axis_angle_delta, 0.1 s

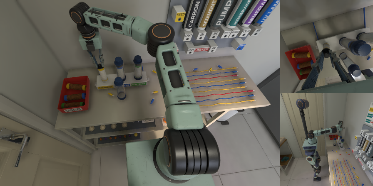R 583 291 195, 0 0 -100, 0 -100 0, 23. Base. Head -8 57. Camera -11 126 743, 54 -7 -84, -13 -99 0

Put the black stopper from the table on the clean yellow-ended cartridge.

position: 0.0 0.0 0.0; gripper: 3.3
base: 0.0 0.0 0.0
